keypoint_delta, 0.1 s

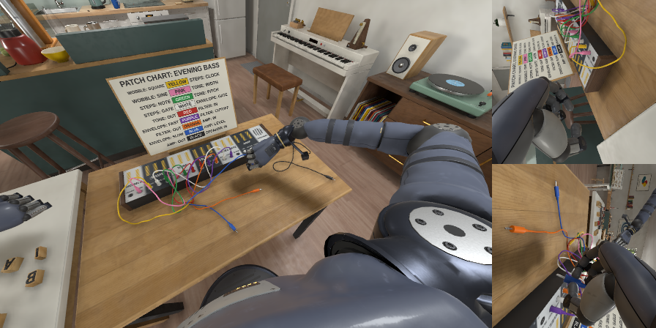R 11 490 410, -62 68 38, -52 0 -85, 0, tips 19 35 106, 19 56 107, 7 45 63, -10 43 56, -22 42 51. L -579 428 181, -38 71 60, -84 1 -54, 11, tips 17 -28 106, 17 -65 108, 6 -44 74, -10 -40 66, -22 -40 60. Base. Camera 604, 0 78 63, 100 0 0

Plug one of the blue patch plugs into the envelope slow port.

R495527537475456519479456528t502512494i502489493m500499501r500500500l500500500 L500500500496501498504500503t500501500i499500500m500500499r500500500l500500500 B500500500
